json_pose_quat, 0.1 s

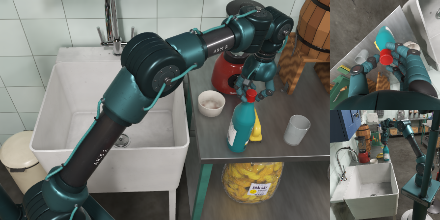R 655 -172 1066, 1 0 -100, -14 99 0, 25, tips 0 -21 144, 35 9 143, 12 23 146, -12 23 146, -35 9 143. Camera -63 -440 1754, 51 45 -73, 67 -74 2
{"arm": {"position": [0.655, -0.172, 1.066], "rotation": [0.004, -0.070, 0.998, -0.001], "gripper": 0.025, "thumb": [0.000, -0.021, 0.144], "index": [0.035, 0.009, 0.143], "middle": [0.012, 0.023, 0.146], "ring": [-0.012, 0.023, 0.146], "little": [-0.035, 0.009, 0.143]}}

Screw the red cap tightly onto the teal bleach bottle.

{"arm": {"position": [0.654, -0.173, 1.056], "rotation": [0.002, 0.132, 0.991, -0.001], "gripper": 0.011, "thumb": [0.000, 0.001, 0.135], "middle": [0.012, 0.004, 0.140], "ring": [-0.012, 0.004, 0.140]}}
